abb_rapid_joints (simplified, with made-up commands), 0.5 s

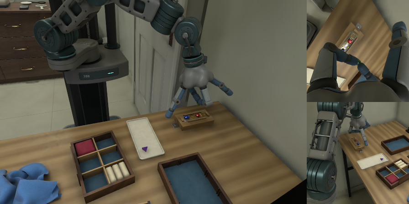R joints 36 -83 43 72 -1 46 56, 574 319 105, 21 24 -95, 97 -16 18, 6, tips 0 -13 128, 116 0 144, 0 12 128, -119 0 142. Torso joints 561. Camera 1005 -77 512, -73 36 -59, 40 92 6
MoveAbsJ [35.7,-83.1,42.8,72.1,-0.6,46.2,55.8], v10, fine, tool0;
g_MoveTo 5.6;
Set_thumb [0.0,-12.6,127.8];
Set_index [116.1,0.0,144.5];
Set_middle [0.0,12.0,127.9];
Set_ring [-119.3,0.0,142.4];
Set_torso [560.7];

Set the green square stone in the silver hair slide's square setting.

MoveAbsJ [13.0,-64.1,56.0,54.9,-0.6,68.7,55.4], v200, fine, tool0;
g_MoveTo 2.5;
Set_thumb [0.0,-11.8,126.6];
Set_index [115.9,0.0,144.7];
Set_middle [0.0,10.7,126.5];
Set_ring [-118.7,0.0,142.1];
Set_torso [562.4];
